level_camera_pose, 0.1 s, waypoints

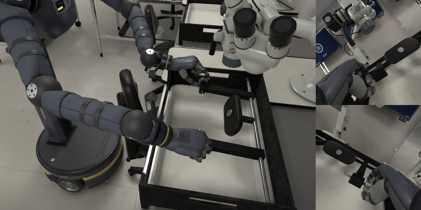R 117 573 431, 36 92 16, 93 -33 -15, 22, tips 15 21 124, 15 72 125, 7 43 71, -10 41 60, -22 40 54. L 171 575 771, 68 72 -16, -71 70 12, 22, tips 15 -21 124, 15 -73 125, 7 -43 70, -10 -40 62, -22 -41 55. Camera 698, 0 67 74, 100 0 0
R529643358536592516593467485022t500500500i500500500m500500500r500500500l500500500 L543644443568572484429570512022t500500500i500500500m500500500r500500500l500500500

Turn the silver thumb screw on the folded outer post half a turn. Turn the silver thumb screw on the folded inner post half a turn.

R529643358528594518595475483022t500501500i500499500m500501501r500500502l500500502 L543644443575565487436576511022m500500502r500499502l500500501
